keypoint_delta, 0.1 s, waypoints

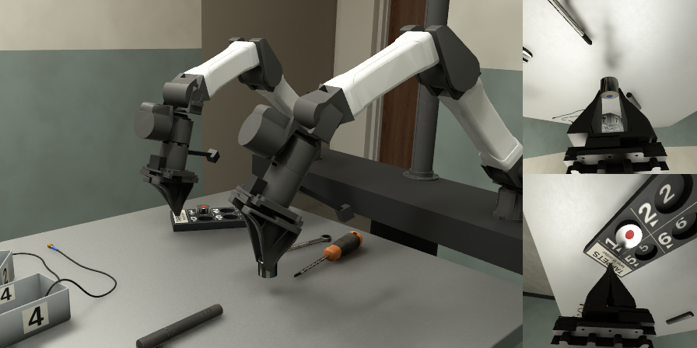R -170 379 1116, -17 97 -19, 79 2 -62, 0. L 15 358 817, -46 86 -21, 41 -1 -91, 30. Camera 1210, 1 26 97, 100 -2 0

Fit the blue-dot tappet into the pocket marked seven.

R500500501500500498500500498 L502469528491498506498497488
